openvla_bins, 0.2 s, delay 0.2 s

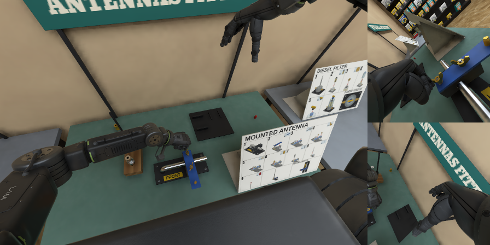R 141 -187 364, -1 58 82, -63 -64 45, 81, tips 13 -10 103, 18 89 104, 3 90 105, -11 90 102, -24 88 86. L 6 120 655, 16 54 83, -96 29 -1, 0, tips 18 -37 67, 15 -37 104, 5 -37 63, -8 -34 55, -19 -33 50. Base. Head -14 55. Camera 710, 0 -57 -82

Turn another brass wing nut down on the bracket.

128 128 128 128 128 128 255 128 128 128 128 128 128 128 128 128 128 128 128 128 128 128 133 136 123 128 128 128 0 128 128 128 128 128 128 128 128 128 128 128 128 128 128 128 128 128 128 128 128
